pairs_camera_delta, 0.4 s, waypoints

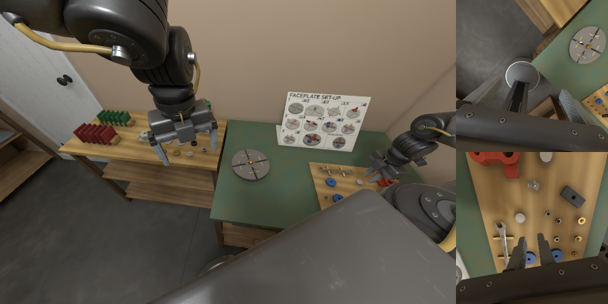R 611 111 657, -1 66 75, 6 75 -65, 22. L -93 0 376, 0 65 76, 92 -30 26, 110. Base. Camera 674, 0 -65 -76

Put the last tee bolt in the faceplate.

R: position x=+87 y=+18 z=-8 rotation rx=+0.0 ry=+6.7 rz=+6.7 | L: position x=+0 y=+0 z=+0 | base forward=+0 left=+0 turn_left=+0.0
